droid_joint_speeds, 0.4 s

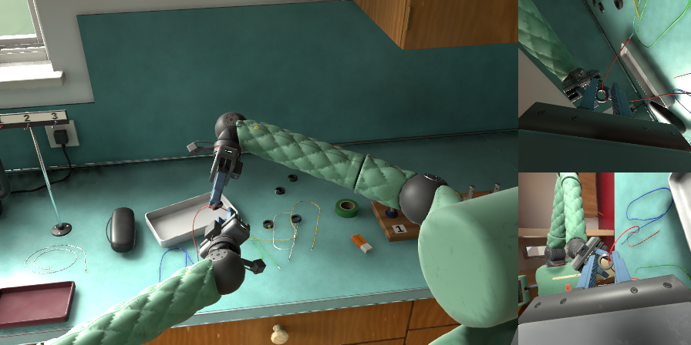R joints 78 4 -70 60 -44 104 -15, 778 210 147, -81 42 -42, 50 11 -86, 28. L joints 59 61 -71 135 -4 -57 123, 737 194 123, 96 -24 -14, 8 73 -68, 26. Torso joints 635. Camera -200 372 889, 80 -22 -56, -28 -96 -2

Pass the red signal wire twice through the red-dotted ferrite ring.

[0.00, 0.00, 0.00, 0.01, 0.00, 0.00, 0.00, 0.84, 0.00, -0.08, 0.00, -0.10, -0.05, 0.01, -0.02, 0.77, 0.000]
